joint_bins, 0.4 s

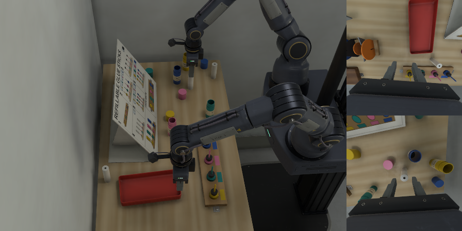R joints 1 32 -13 106 -20 39 10, 441 -289 109, 0 0 -100, -11 -99 0, 42. L joints 4 37 -5 80 -19 61 -3, 542 298 182, 0 0 -100, -8 -100 0, 42. Torso joints 556. Base. Camera 636 1059 1430, -6 -64 -77, -100 7 1

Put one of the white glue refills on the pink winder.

134 151 126 129 126 104 130 98 128 128 128 128 128 128 128 97 128 128 128 128
